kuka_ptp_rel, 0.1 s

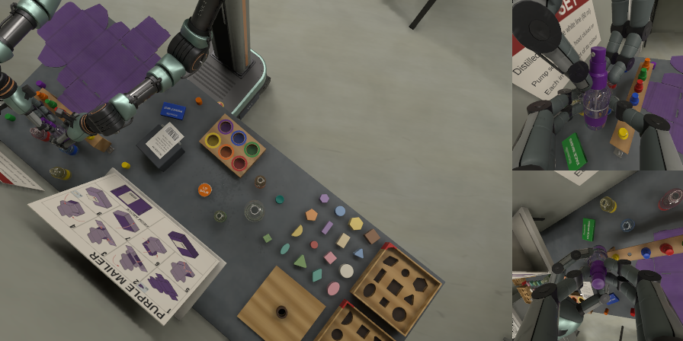R joints 64 -16 39 14 -91 124, 695 21 265, 11 41 -91, -28 -86 -42, 18, tips 0 -18 146, 12 17 147, -12 16 146. L joints 32 -6 77 37 -71 19, 695 43 225, 51 -65 -56, -86 -43 -29, 31, tips 0 22 144, 12 -26 147, -12 -26 147. Torso joints 843. Base. Camera 562 696 1303, -13 -10 -99, -62 78 0

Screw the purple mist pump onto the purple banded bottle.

R: GRIP(31.1)
R: SET_thumb({thumb_x 0.0, thumb_y -5.8, thumb_z 0.1})
R: SET_index({index_x 0.0, index_y 5.9, index_z -0.1})
R: SET_middle({middle_x 0.0, middle_y 4.6, middle_z 0.9})
L: GRIP(15.6)
